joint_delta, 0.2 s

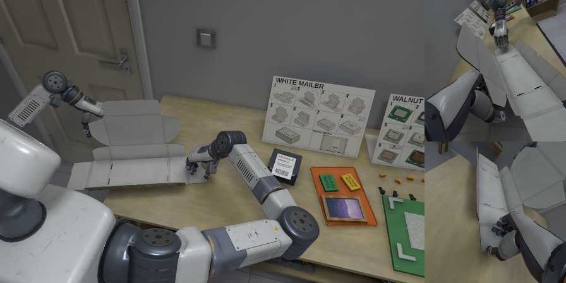R joints 57 53 -64 100 95 -63 -43, 513 -181 17, 1 0 -100, 18 98 0, 35, tips 14 20 125, 21 71 126, 4 69 125, -12 70 121, -27 72 109. L joints 51 40 -34 94 90 -90 -24, 528 178 113, -21 -9 -97, -38 92 0, 71, tips 15 -4 124, 21 -91 125, 4 -89 125, -13 -90 122, -27 -88 110. Torso joints 539. Base. Camera -140 -375 894, 67 15 -72, 24 -97 2

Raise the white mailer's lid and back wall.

R492498496493497506494485t504505500i500499500m500501500l500500500 L469512493552480520425500t500500500i500500500m500500500r500500500l499496499 B500500500
